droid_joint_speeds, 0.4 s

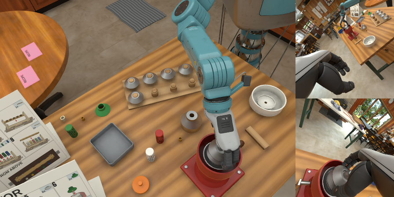R joints 64 42 -31 59 50 -68 2, 652 -444 188, 0 1 -100, 100 -4 0, 60, tips 15 9 124, 24 83 125, 7 85 125. L joints 102 66 -79 104 110 -71 -22, 474 262 336, 0 0 -100, -50 87 0, 28, tips 15 -26 124, 24 -68 125, 6 -68 125. Torso joints 316. Base. Camera 863 -625 788, -57 2 -82, 17 98 -10

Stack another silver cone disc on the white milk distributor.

[-0.07, -0.02, 0.00, -0.04, -0.01, 0.09, -0.02, 0.43, -0.001, 0.003, 0.000, 0.000, -0.004, 0.000, 0.000, -0.004, 0.000, 0.00, 0.00, 0.00, 0.00, 0.00, 0.00, 0.00, 0.71, 0.000, 0.000, 0.000, 0.000, 0.000, 0.000, 0.000, 0.000, 0.000, 0.000, 0.000, 0.000, 0.000]
